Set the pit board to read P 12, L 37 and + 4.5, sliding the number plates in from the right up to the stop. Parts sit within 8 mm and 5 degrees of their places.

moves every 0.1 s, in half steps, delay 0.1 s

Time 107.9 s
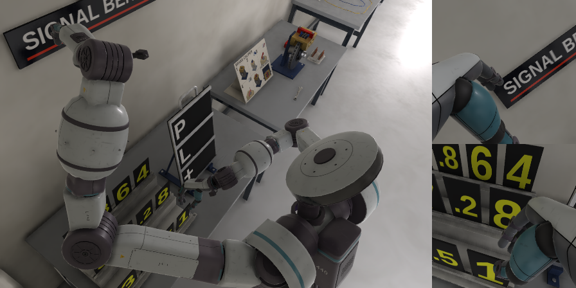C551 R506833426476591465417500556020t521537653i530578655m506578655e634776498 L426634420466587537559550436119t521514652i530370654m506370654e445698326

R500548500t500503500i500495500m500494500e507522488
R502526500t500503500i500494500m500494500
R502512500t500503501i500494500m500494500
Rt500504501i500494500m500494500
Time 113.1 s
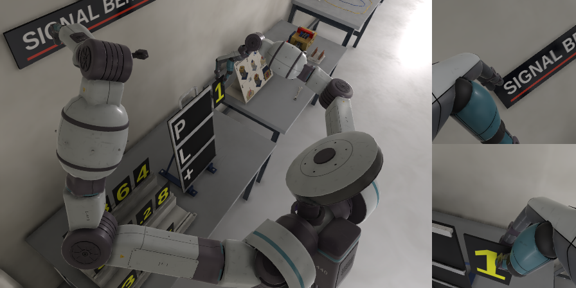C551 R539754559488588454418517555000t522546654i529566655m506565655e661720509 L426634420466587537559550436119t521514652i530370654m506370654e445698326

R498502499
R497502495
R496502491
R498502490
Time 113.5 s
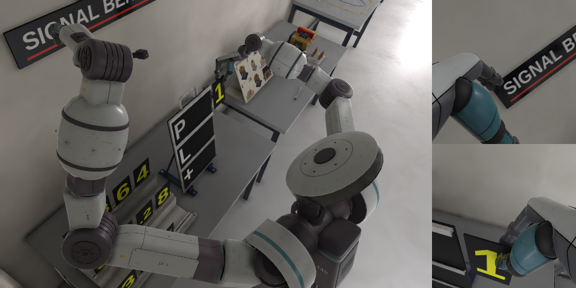C551 R538755559488588454418517555000t522546654i529566655m506565655e661720509 L425634420466587536559550436119t521514652i530370654m506370654e445698326

R498502490499498502500
R495502489
R493500489
R491500490
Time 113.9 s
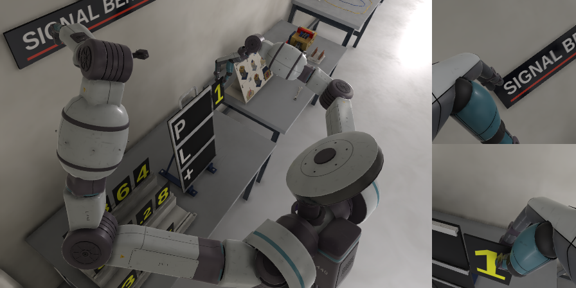C551 R537755556487588454418517554000t522546654i529566655m506565655e662721509 L426634420466587537559550436119t521514652i530370654m506370654e445698326

R493498489
R493500489
R494500491
R494500491
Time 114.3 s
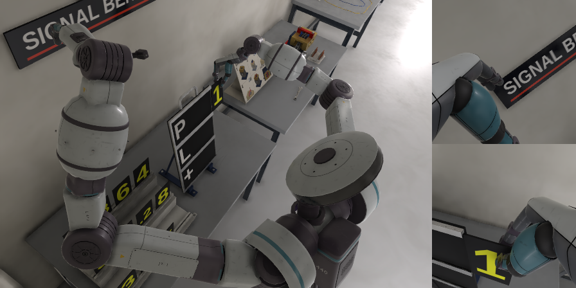C551 R536755554487588454418517554000t522546654i529566655m506565655e662721509 L426634420466587537559550436119t521514652i530370654m506370654e445698326

R493500489
R493500489
R494500491
R497500495
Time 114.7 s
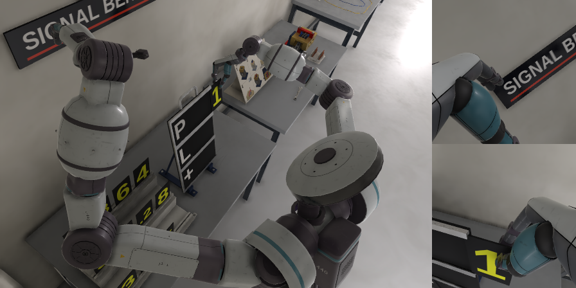C551 R535755552487588454418517554000t522546654i529566655m506565655e662721509 L426634420466587536559550436119t521514652i530370654m506370654e445698326

hold
R500500500
Re500492500 L500500500
hold
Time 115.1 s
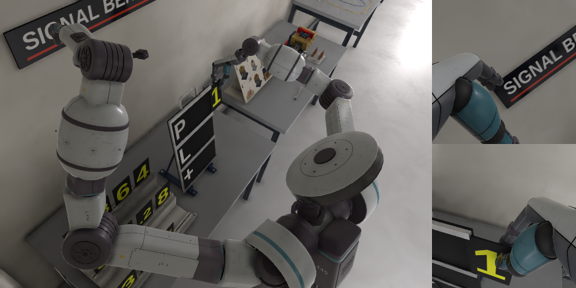C551 R534755552487588454418517554000t522546654i529566655m506565655e662720509 L426634420466587537559550436119t521514652i530370654m506370654e445698325

hold
R494500491
R486500483501500498500
R479500474
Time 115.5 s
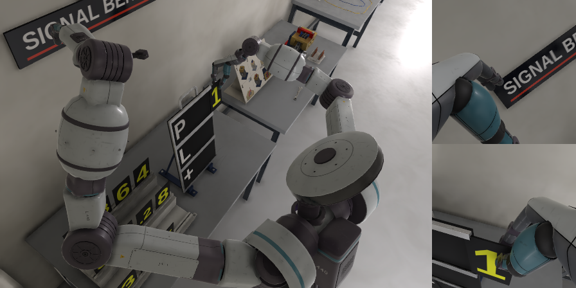C551 R533755551487588454418517554000t522546654i529566655m506565655e661720509 L426634420466587536559550436119t521514652i530370654m506370654e445698325

R478498468
R483498473
R489500480t500509497i500493498m500497499
R494500491t500503499i500498499m500499499
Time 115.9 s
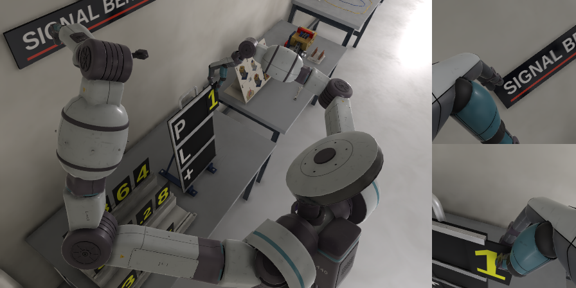C551 R529755545488588454418517554000t522546654i529566655m506565655e660720510 L425634420466587537559550436119t521514652i530370654m506370654e445698325

Rt500499500i500501500m500501500
R500500500
Ri500501500m500501500
Rt500499500i500501500m500501500
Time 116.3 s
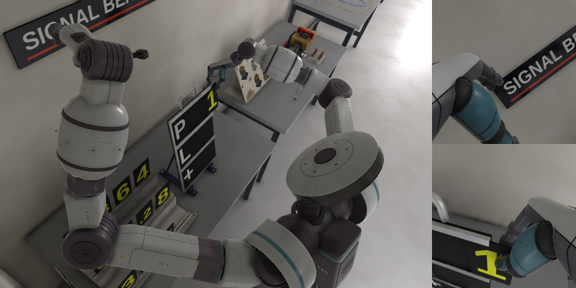C551 R529755544488588454418517554002t521544654i529567655m506567655e660720510 L426634420466587537559550436119t521514652i530370654m506370654e445698325

Rt500497500i500503500m500503500
Rt500493500i500508500m500508500
Rt500492500i500510500m500511500
Rt500491500i500511500m500511500
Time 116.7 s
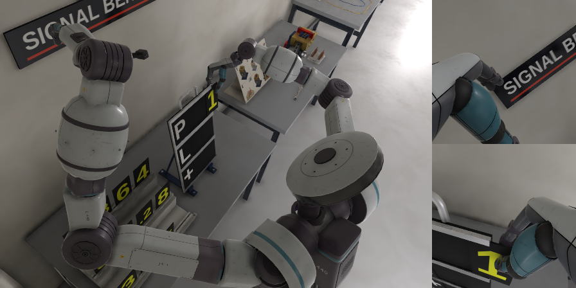C551 R529755544488588454418517554012t521540654i530573655m506572655e660720510 L426634420466587537559550436119t521514652i530370654m506370654e445698325

Rt500495500
Rt500499500
hold
hold
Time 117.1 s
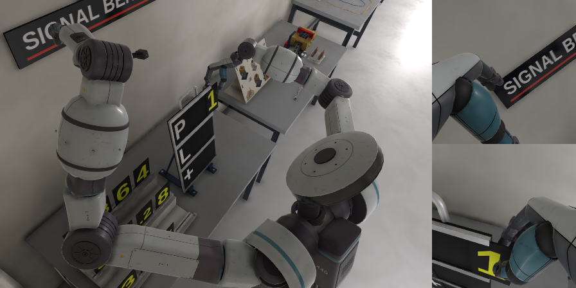C551 R529755544488588454418517554027t521534654i530581655m506581655e660720510 L426634420466587537559550436119t521514652i530370654m506370654e445698325

R501502504
R510510518500500498500
R518518535501500494500
R520528551500500492500e488500501
R510532553499502494500e478500503
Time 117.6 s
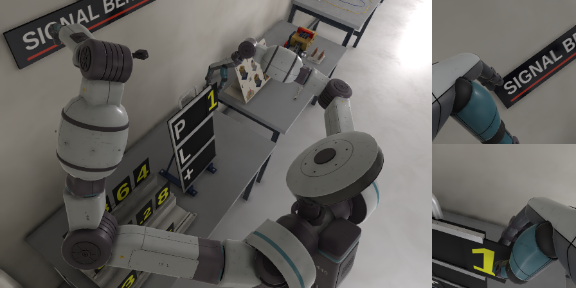C551 R532757549491588454418519554027t521534654i530582655m506581655e659720510 L426634420466587537559550436119t521514652i530370654m506370654e445698325

R493528530499502496500
R475520500
R468508469
R470500450
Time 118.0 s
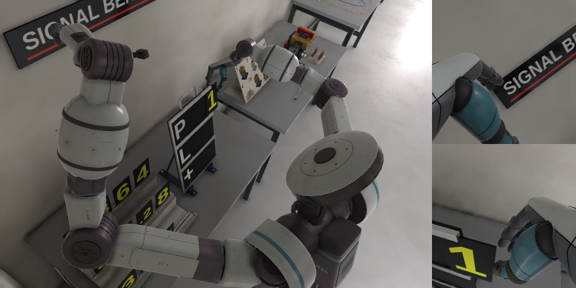C551 R530763554492588453419522555027t521534654i530582655m506581655e654721510 L426634420466587536559550436119t521514652i530370654m506370654e445698325

R475496444
R480496451
R485498462
R485500473
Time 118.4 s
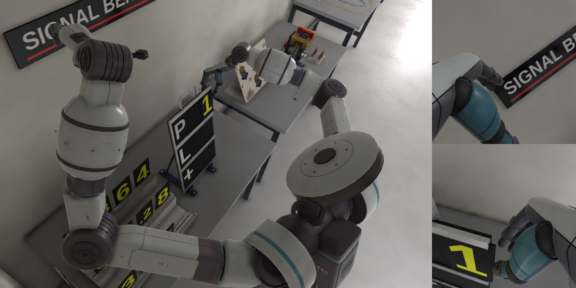C551 R525762543492589454419521555027t521534654i530582655m506581655e655721510 L426634420466587537559550436119t521514652i530370654m506370654e445698325

R490500484
hold
hold
hold
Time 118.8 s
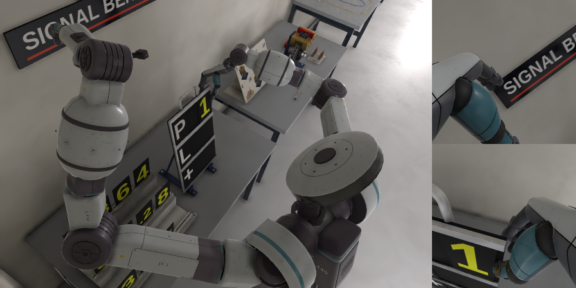C551 R523762540492588454419521555027t521534654i530582655m506581655e655721510 L425634420466587536559550436119t521514652i530370654m506370654e445698325

R491500523t501501499e480492503
R476498547
R450494559t500502499
R426496550t501507499
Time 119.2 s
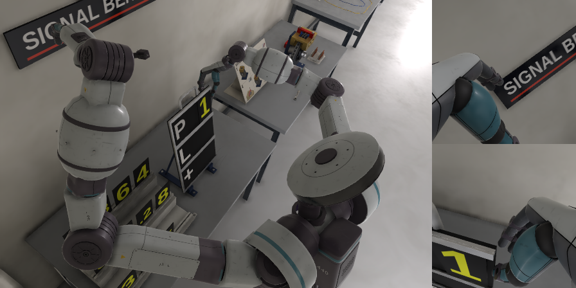C551 R519761548492588454419521555028t521533653i530582655m506581655e647720511 L426634420466587537559550436119t521514652i530370654m506370654e445698325

R408494511502500500500t500502500e410492501
R402488470504500501500e425486497
R409484435505500503500e444486497
R417480419e457488494
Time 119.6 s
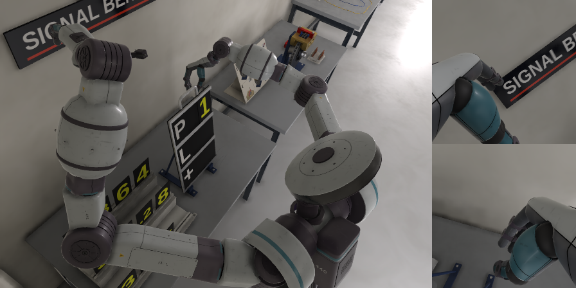C551 R499759545492589454419521555026t521535653i530582655m506581655e630718511 L425634420466587536559550436119t521514652i530370654m506370654e445698326

R425486411503500503500e462490495
R426486413503500505500e464488496
R428490412e464490494
R427492408501500504500e459490493
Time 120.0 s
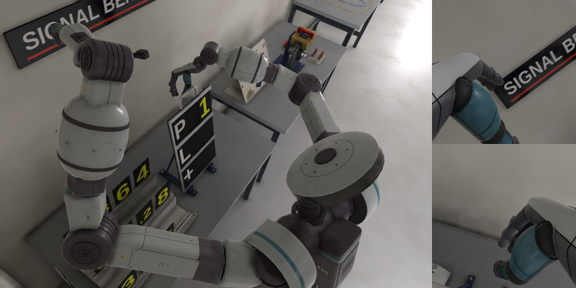C551 R484757526490589456418518555026t521535653i530582655m506581655e622716510 L426635420466587536559550436119t521514652i530370654m506370654e445698326

R429484408503500505500
R434488403503500505500
R438492402e454490488
R436494404503500503500e454484486
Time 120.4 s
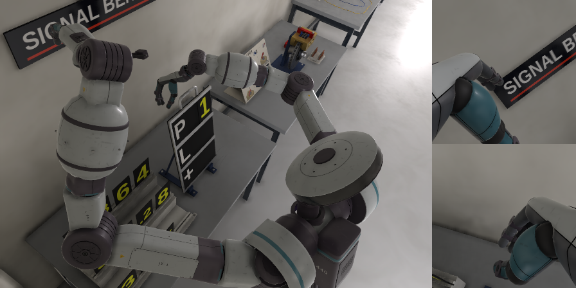C551 R469754507487590458418514555026t521535653i530582655m506581655e612714508 L426634420466587536559550436119t521514652i530370654m506370654e445698326

R436500404503500505500e449486485
R438506402e449494483
R440508401501500506500e446494482
R444514400503500505500
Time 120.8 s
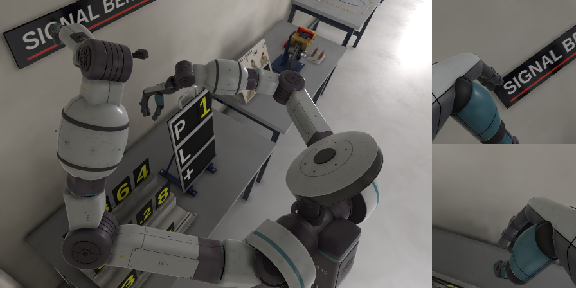C551 R454755484484590460418510556026t521535653i530582655m506581655e601711504 L425634420466587536559550436119t521514652i530370654m506370654e445698325

R445524400
R445524400503500503500e441502475
R447530399503500505500e440502473
R448530401e440504471
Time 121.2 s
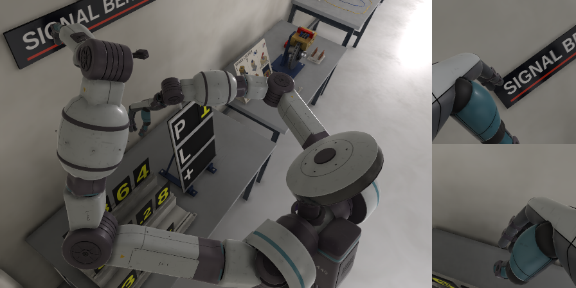C551 R443761463481591462417507556026t521535653i530582655m506581655e589712499 L426634420466587536559550436119t521514652i530370654m506370654e445698326

R450534401503500503500e437510468
R450534401503500505500e436512464
R450534401e435512460
R450532401501502504500e432514456
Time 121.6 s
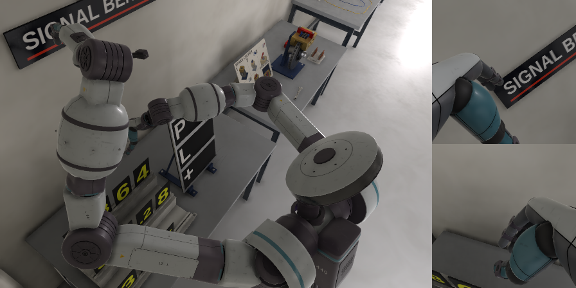C551 R433767445480591463417504556026t521535653i530582655m506581655e575714492 L426634420466587537559550436119t521514652i530370654m506370654e445698325

R450534401503502503500e431516453
R448534401503500503500e432516446
R448534401501500504500e433516442
R450536401501500504500e434520440
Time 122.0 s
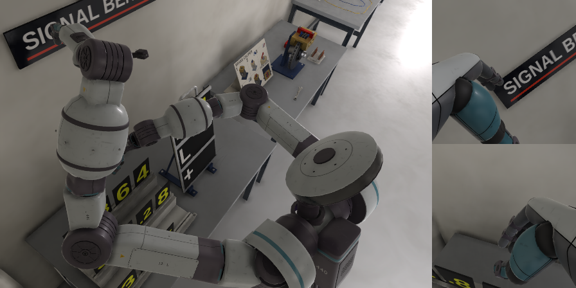C551 R422774425478591464417502556026t521535653i530582655m506581655e560717481 L426634420466587537559550436119t521514652i530370654m506370654e445697325

R450536401e433524436
R450534401503500503500e434544431
R450534401e439558426
R450536403e440550422
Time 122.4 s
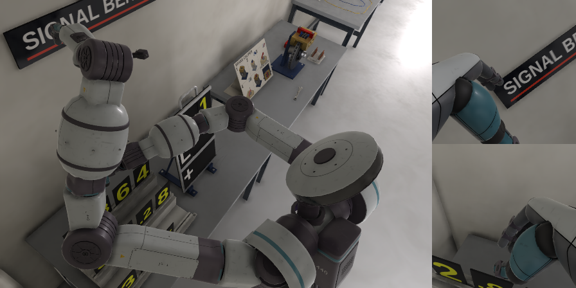C551 R412781404477591465417501556026t521535653i530582655m506581655e547725466 L425634420466587536559550436119t521514652i530370654m506370654e445698326

R449532407e444530419
R455532412e448522420
R463524431e462514435
R476516452
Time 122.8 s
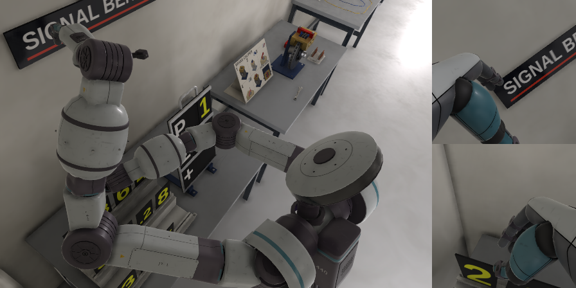C551 R402787386477591465417500556026t521535653i530582655m506581655e536730450 L425634420466587536559550436119t521514652i530370654m506370654e445698326

R489510480
hold
R501500504
hold
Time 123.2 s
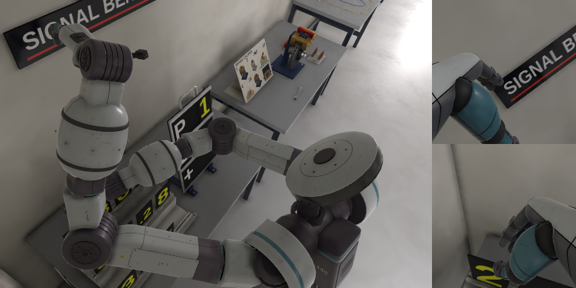C551 R401788384476591465417500556026t521535653i530582655m506581655e535731447 L426634420466587537559550436119t521514652i530370654m506370654e445698326

R500504500
R500520498e503528497
R502540500t500501500i500496500m500498500e505552497
R504556499t500504500i500493500m500495500e505556497
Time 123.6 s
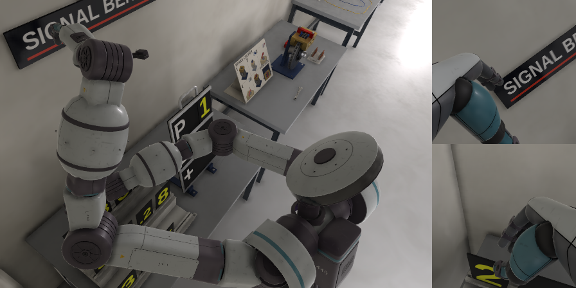C551 R401792383476591465417500556025t521535653i530581655m506581655e535736447 L426634420466587537559550437119t521514652i530370654m506370654e445698325

R502562501i500493499m500495500e505544495
R500554502t500504500i500493499m500494500
R500540500t500504500i500494500m500494500
R501522498t500504500m500494500
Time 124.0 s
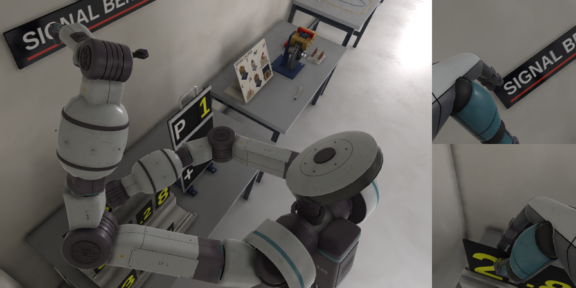C551 R401803384476591465417500556012t522540653i530572655m506573655e536744446 L426634420466587536559550436119t521514652i530370654m506370654e445698325

Rt500504500i500495500m500494500
R500500502t500504500i500494500m500494500
R500502502t500504500m500495500
Rt500504500
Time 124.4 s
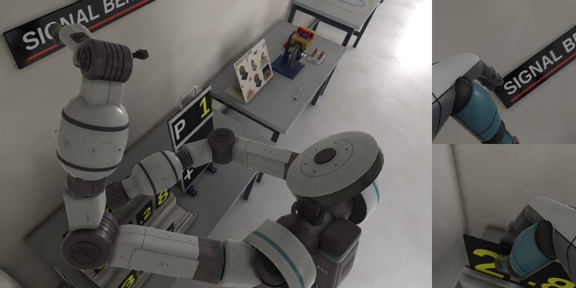C551 R401804384476591465417500556002t522544653i530566655m506566655e536744446 L426634420466587537559550436119t521514652i530370654m506370654e445698325

Rt500504499i500497499m500499499
Rt500508497i500494497m500498498
R500498500t501512495i500492496m501496497
R500478500t501511496
R500456500i500492497
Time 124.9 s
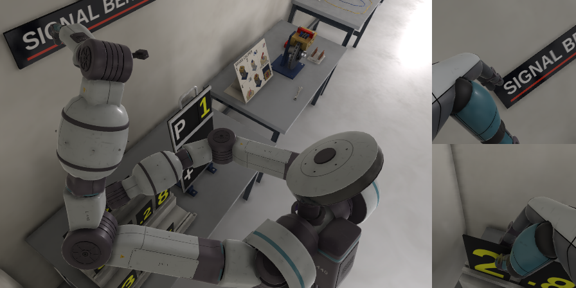C551 R401804384476591465417500556000t522546653i530565654m506566654e536744446 L425634420466587537559550436119t521514652i530370654m506370654e445698325

R500446498t501511497e497468507
R500454498m500496499e497470505
R500472500
hold
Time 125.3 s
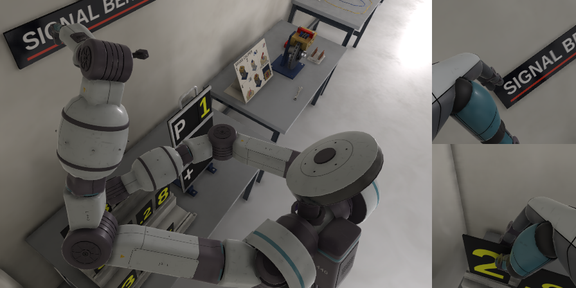C551 R401794384476591465417500556000t522546653i531565655m506566655e536739447 L426634420466587537559550436119t521514652i530370654m506370654e445698325

hold
hold
R518486498
R543472498
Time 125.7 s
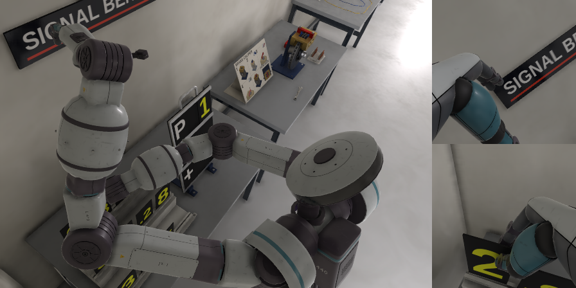C551 R401794384476591465417500556000t522546653i531565655m506566655e536738448 L425634420466587537559550436119t521514652i530370654m506370654e445698326

R568458511e533478562
R585454529e546474580
R593458546498500499500e558476587
R593466556497500497500e564482588
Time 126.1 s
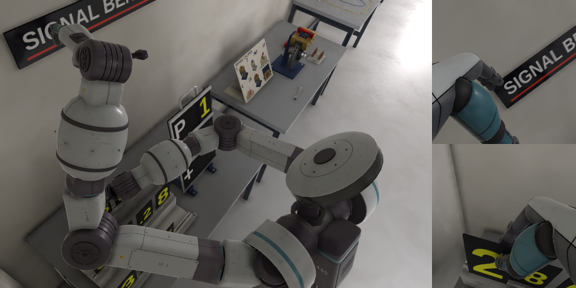C551 R416785387475591466418499557000t522546653i531565655m506566655e545734463 L426634420466587537559550436119t521514652i530370654m506370654e445698325

R591472563e569482584
R589478565499498494500e572486579
R586476570499498494500e576484577
R587476572499500494500e579484574
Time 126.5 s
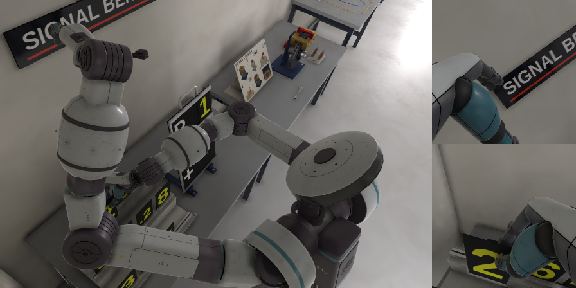C551 R435779399476590465418500557000t522546653i531565655m506566655e560731480 L425634420466587537559550436119t521514652i530370654m506370654e445698325

R587478572e584486570
R587476572497500495500e587484566
R587480572e590484561
R585482572499498494500e593486556
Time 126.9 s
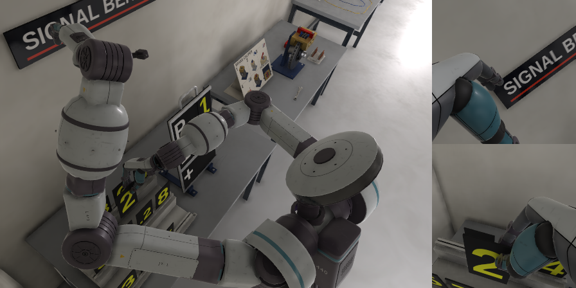C551 R453774414478590464418503557000t522546653i531565655m506566655e578728494 L426634420466587537559550436119t521514652i530370654m506370654e445698326

R583478575499498494500e596484551
R585478574497500495500e600484548
R585480574497500495500e603484544
R583480575e604484539
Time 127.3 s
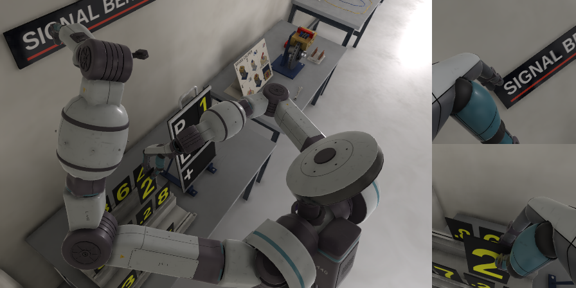C551 R471770429480591463418506557000t522546653i531565655m506566655e599726504 L425635420466587537559550436119t521514652i530370654m506370654e445698325

R584476577499500496500e606484532
R584482577499500494500e607488528
R580478578497500495500e608484522
R580482580497500495500e611486517
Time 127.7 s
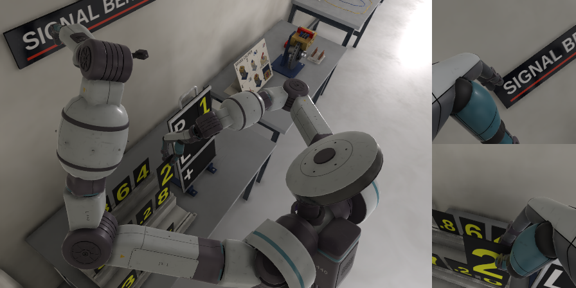C551 R488766444482591462418508557000t522546653i531565655m506566655e621723510 L426634420466587537559550436119t521514652i530370654m506370654e445698326

R578482584497500495500e608490512
R572482588e604490506
R568484589499500494500
R565482592
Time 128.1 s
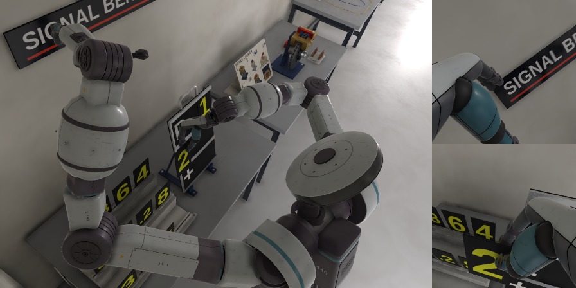C551 R504763461484590460419511557000t522546653i531565655m506566655e643721511 L426634420466587537559550436119t521514652i530370654m506370654e445698326

R565484592497500497500
R563486592497500497500e584494490
R561486594497500497500e575492488
R559484595499500496500e569492488
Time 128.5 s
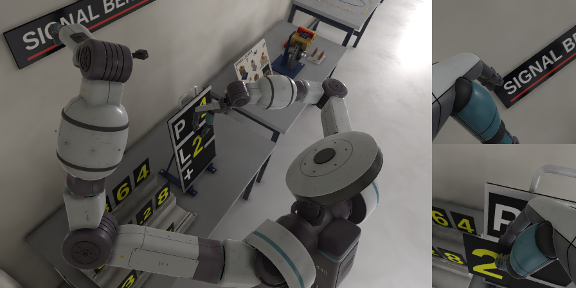C551 R517759480486590459419514557000t522546653i531565655m506566655e661720509 L426634420466587537559550436119t521514652i530370654m506370654e445698325

R559488595499500496500e563498487
R557486595499500496500t502511496i499492497m500495497e554498487
R556486598e553498488
R554490598e542500488
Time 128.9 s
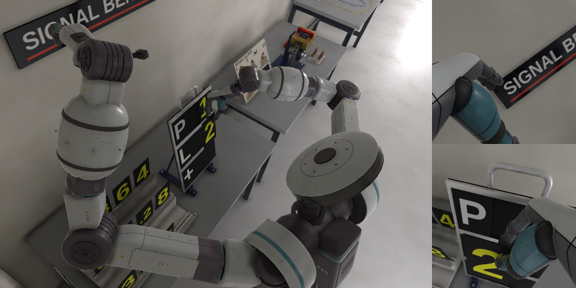C551 R530756500488590458419516557000t522546653i530565655m506565654e673720507 L426634420466587537559550436119t521514652i530370654m506370654e445698325

R551488601500500498500e533500490
R545488602e521498493
R537494604
R526494609500502498500
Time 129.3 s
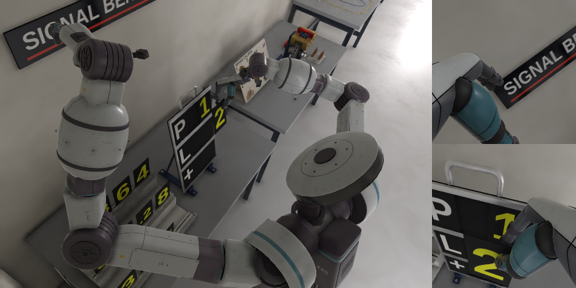C551 R541754521489590458419517557000t522546652i530565655m506565654e678720505 L426634420466587536559550436119t521514652i530370654m506370654e445698326

R510498611
R497504610
R484504605502500500500e446498515
R476506596e440494514
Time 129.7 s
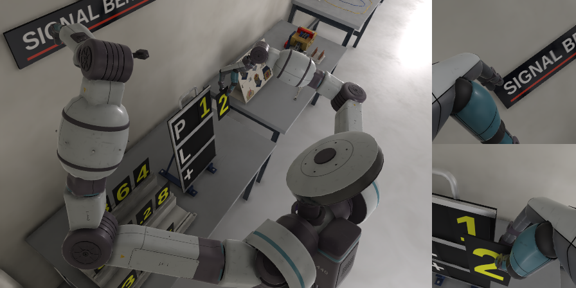C551 R543754544490590457420518557000t522546652i530565655m506565654e670721507 L426634420466587536559550436119t521514652i530370654m506370654e445698326

R474506572
R479506548
R489502523
Rm500497499
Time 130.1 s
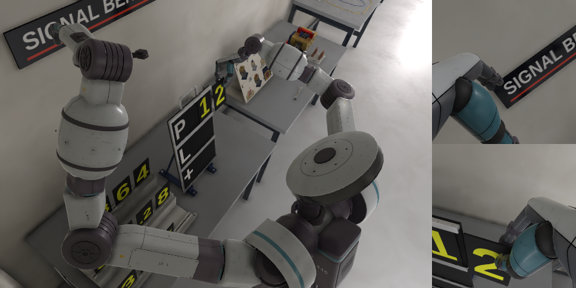C551 R538755558490590457420518557000t522546652i530565655m506565654e661721509 L425635420466587536559550436119t521514652i530370654m506370654e445698325

R500498500
hold
hold
R497500497499496504500
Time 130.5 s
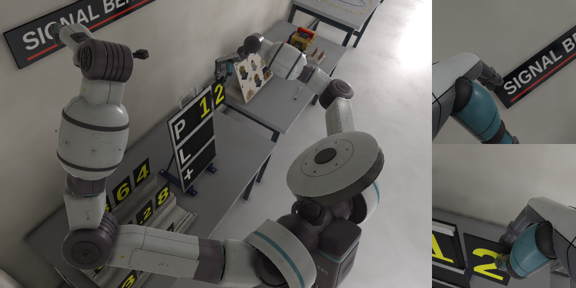C551 R538755558490590458420518557000t522546652i530565655m506565654e661720509 L426634420466587537559550436119t521514652i530370654m506370654e445698325

R496498493498494509500
R496498491498496509500
R495498489
R493500489
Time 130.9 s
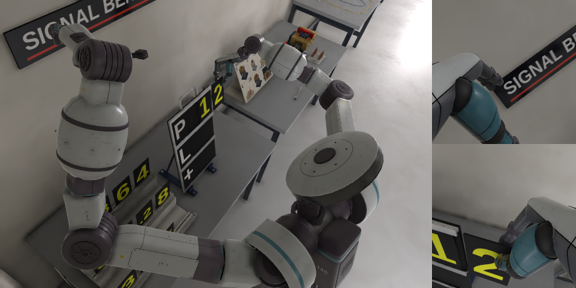C551 R537755556487589456418514555000t522546652i530565655m506565654e663722509 L425634420466587537559550436119t521514652i530370654m506370654e445698325

R493500489
R491502490
R493502489
R493500489
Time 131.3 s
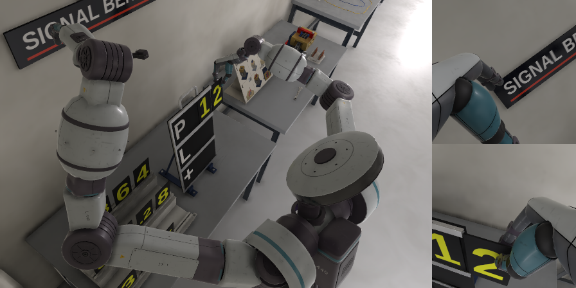C551 R536755554487589456418514555000t522546652i530565655m506565654e662722509 L425634420466587537559550436119t521514652i530370654m506370654e445698325

R494498491
R493500489
R494500491
hold
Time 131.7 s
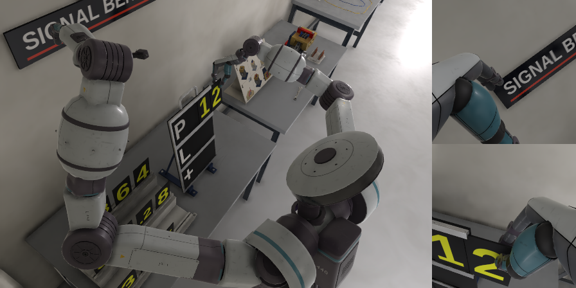C551 R534755552487589456418514555000t522546652i530565655m506565654e662722509 L426634420466587537559550436119t521514652i530370654m506370654e445698325

hold
R500500500
hold
R497500497
R491500490
R485500479
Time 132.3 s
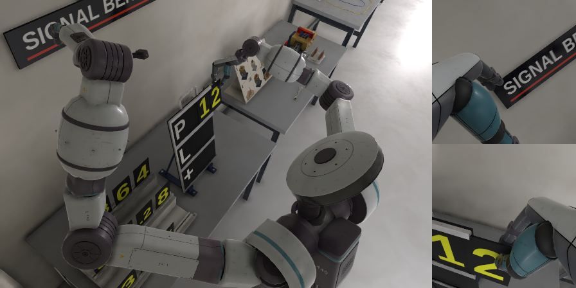C551 R534755551487589456418514555000t522546652i530565655m506565654e662722509 L426634420466587537559550436119t521514652i530370654m506370654e445698325

R480500470
R480500470e498492500
R484500477
R490498486t500506498i500495498m500498499
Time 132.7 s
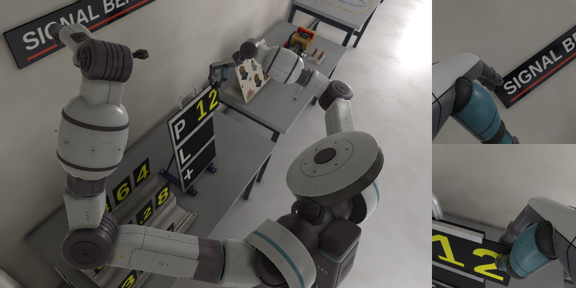C551 R530755546487589456418514555000t522546652i530565655m506565654e661721509 L425634420466587537559550436119t521514652i530370654m506370654e445698325

R494500493t500501500i500499500m500499500
Rt500499500i500501500m500501500
R500500500
Rt500500499i500501500m500502500
